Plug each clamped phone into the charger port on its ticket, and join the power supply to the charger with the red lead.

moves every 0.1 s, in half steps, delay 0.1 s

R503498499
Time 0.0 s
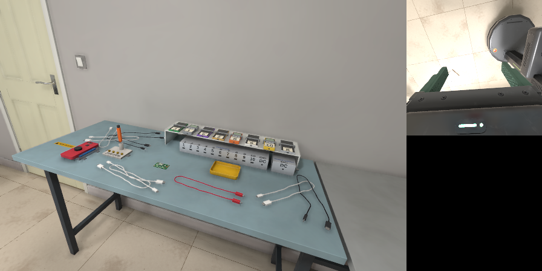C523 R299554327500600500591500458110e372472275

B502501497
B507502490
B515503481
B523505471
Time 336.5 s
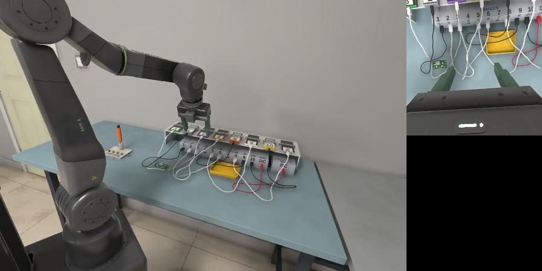C523 R499571430512592538595501467079e423487352

hold
R500500500
hold
R500500500
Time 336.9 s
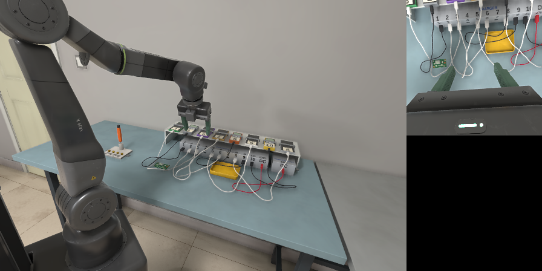C523 R499570429513592538594500467079e423487352

hold
hold
R500500500
hold
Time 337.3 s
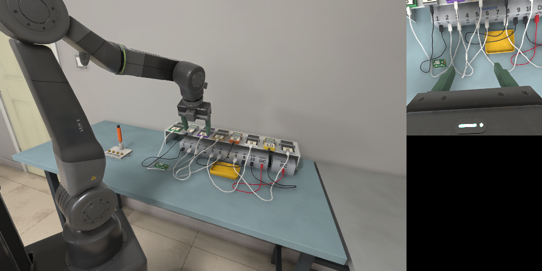C523 R499570429513592538594500467079e423487352

hold
R500500500
done
